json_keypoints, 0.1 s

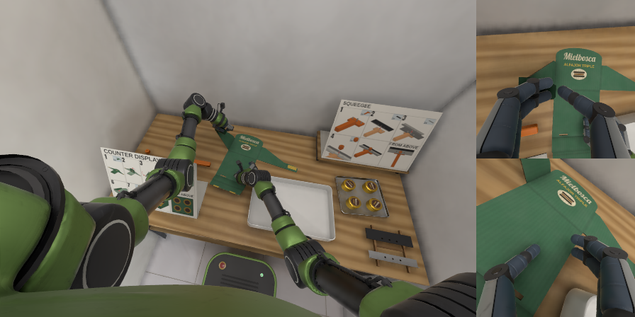R 592 77 32, 74 9 -66, 46 -79 41, 47, tips 0 -33 146, 12 32 147, -12 32 147. L 728 213 160, 35 -17 -92, -21 -97 9, 7, tips 0 12 142, 12 -13 144, -12 -13 144. Base. Head 12 58. Camera 100 14 922, 52 11 -85, 21 -98 0
{"right": {"points": [503.2, 67.1, 111.7, 576.9, 104.0, 18.2, 607.7, 50.7, 45.7], "thumb": [0.0, -32.9, 145.7], "index": [11.5, 31.5, 146.7], "middle": [-11.5, 31.5, 146.7]}, "left": {"points": [686.2, 232.8, 270.7, 725.5, 199.6, 161.4, 731.3, 226.3, 158.8], "thumb": [0.0, 11.7, 141.6], "index": [11.5, -12.7, 144.0], "middle": [-11.5, -13.1, 144.0]}, "base": [0.0, 0.0, 0.000], "head": [0.207, 1.011]}

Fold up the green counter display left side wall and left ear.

{"right": {"points": [501.8, 68.3, 105.5, 571.8, 109.1, 8.3, 608.8, 45.8, 41.7], "thumb": [0.0, -45.9, 145.7], "index": [11.5, 31.8, 146.7], "middle": [-11.5, 31.8, 146.7]}, "left": {"points": [687.1, 231.4, 259.4, 727.2, 202.0, 149.8, 731.4, 221.4, 147.9], "thumb": [0.0, 5.4, 140.1], "index": [11.5, -6.4, 142.5], "middle": [-11.5, -7.2, 143.0]}, "base": [0.0, -0.1, 0.000]}
